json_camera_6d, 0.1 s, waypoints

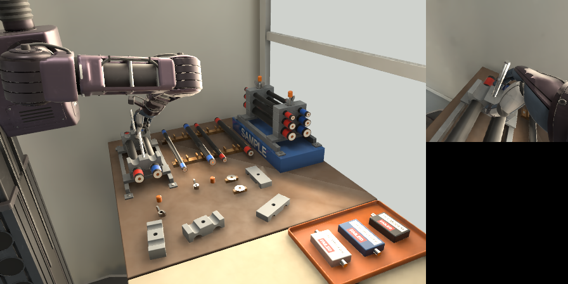R -270 -32 1123, -35 90 26, -35 -38 85, 44, tips 12 11 104, 20 67 106, 5 67 105, -8 34 55, -17 33 50. Base. Camera 529, -7 -89 -44
{"arm": {"position": [-0.270, -0.032, 1.123], "rotation": [-0.869, -0.206, -0.449, -0.351, -0.382, 0.855], "gripper": 0.044, "thumb": [0.012, 0.011, 0.104], "index": [0.020, 0.067, 0.106], "middle": [0.005, 0.067, 0.105], "ring": [-0.008, 0.034, 0.055], "little": [-0.017, 0.033, 0.050]}, "base": [0.000, 0.000, 0.000]}

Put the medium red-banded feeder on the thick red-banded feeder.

{"arm": {"position": [-0.256, -0.089, 1.097], "rotation": [-0.906, -0.206, -0.371, -0.270, -0.393, 0.879], "gripper": 0.035, "thumb": [0.012, 0.016, 0.104], "index": [0.020, 0.062, 0.105], "middle": [0.005, 0.062, 0.105], "ring": [-0.008, 0.034, 0.055], "little": [-0.017, 0.033, 0.050]}, "base": [0.000, 0.000, 0.000]}
